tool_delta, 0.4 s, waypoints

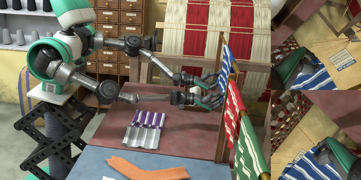R 420 523 1218, 75 -64 -15, 63 77 -12, 0, tips 16 42 122, 21 55 124, 4 54 124, -13 52 122, -28 54 109. L 457 503 1444, 76 -64 -14, -63 -77 11, 0, tips 15 -41 123, 21 -53 125, 4 -56 124, -12 -51 122, -28 -53 109. Base. Camera 1513, 1 39 92, 100 -3 0

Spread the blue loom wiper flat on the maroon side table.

R500497499t501505498i500497499m500500500r500501500l500500500 L500503498t501492497i499506498m500501500r500500500l500501500 B500500500
